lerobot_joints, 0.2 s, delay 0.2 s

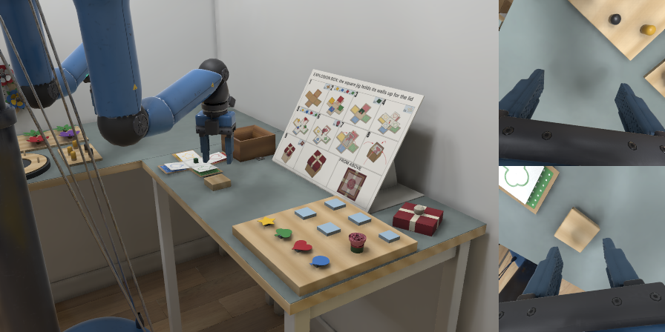R joints -15 -5 109 0 -103 162, 390 -131 85, 0 1 -100, 55 -84 0, 54. L joints 29 -4 115 0 -111 -15, 361 373 128, 0 0 -100, -25 97 0, 94. Torso joints 752. Base. Camera -368 -1041 533, 64 67 -37, 71 -70 -3
{"right_j1.pos": -15.1, "right_j2.pos": -5.4, "right_j3.pos": 108.7, "right_j4.pos": 0.3, "right_j5.pos": -103.0, "right_j6.pos": 161.9, "right_grip.pos": 57, "left_j1.pos": 29.4, "left_j2.pos": -3.8, "left_j3.pos": 114.9, "left_j4.pos": 0.1, "left_j5.pos": -111.3, "left_j6.pos": -14.7, "left_grip.pos": 100, "t1.pos": 751.8, "forward.pos": 0.0, "left.pos": 0.0, "turn_left.pos": 0.0}

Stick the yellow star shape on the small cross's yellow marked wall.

{"right_j1.pos": 4.0, "right_j2.pos": -12.8, "right_j3.pos": 115.5, "right_j4.pos": -0.2, "right_j5.pos": -102.4, "right_j6.pos": 161.5, "right_grip.pos": 57, "left_j1.pos": 29.4, "left_j2.pos": -3.8, "left_j3.pos": 114.9, "left_j4.pos": 0.0, "left_j5.pos": -111.3, "left_j6.pos": -14.7, "left_grip.pos": 100, "t1.pos": 751.8, "forward.pos": 0.1, "left.pos": 0.0, "turn_left.pos": 0.0}
